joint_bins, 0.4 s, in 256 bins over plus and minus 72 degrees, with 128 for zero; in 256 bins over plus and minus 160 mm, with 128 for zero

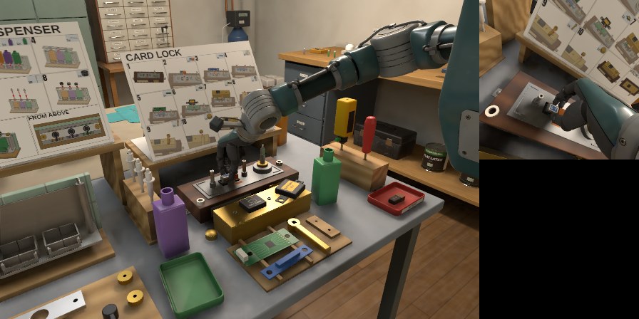R joints 79 8 -108 78 43 -58 92, 607 116 874, -1 9 -100, 100 2 -1, 15, tips 15 30 124, 23 60 126, 7 61 125, -10 43 56, -22 42 51. Torso joints 753. Camera -85 472 1288, 78 -44 -44, -50 -87 -1

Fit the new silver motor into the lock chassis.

127 128 128 127 128 128 128 1 128 128 128 128 128 128 128 128 128 128 128 128 128 128 128 128
